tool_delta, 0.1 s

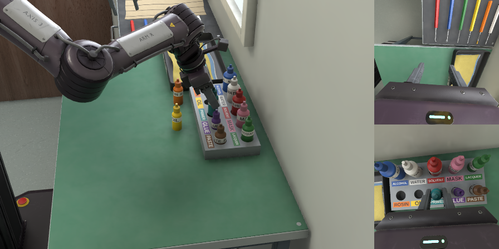R 65 731 1033, 42 91 5, 13 0 -99, 26. L -201 659 1444, 20 98 2, 97 -21 13, 60. Base. Camera 1610, 0 62 79, 100 1 0

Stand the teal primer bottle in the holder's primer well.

R497500503500500500496 L500500500 B500500500
